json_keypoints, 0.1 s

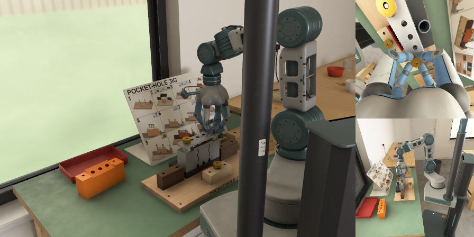R 441 28 138, 0 -1 -100, 69 -72 0, 23, tips 0 -18 156, 22 0 158, 0 25 159, -19 0 157. Base. Camera -545 454 609, 89 -27 -37, -31 -95 -4
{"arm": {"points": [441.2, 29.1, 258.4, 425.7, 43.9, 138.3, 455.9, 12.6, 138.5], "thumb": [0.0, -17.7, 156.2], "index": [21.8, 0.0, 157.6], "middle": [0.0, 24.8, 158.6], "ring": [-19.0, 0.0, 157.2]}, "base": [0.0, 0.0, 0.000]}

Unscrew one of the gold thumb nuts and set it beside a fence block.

{"arm": {"points": [443.8, 29.8, 259.4, 430.4, 34.1, 139.3, 457.8, 25.9, 139.4], "thumb": [0.0, -4.3, 148.8], "index": [-3.1, 1.0, 144.7], "middle": [0.0, -4.1, 143.7], "ring": [4.4, 1.0, 143.4]}}
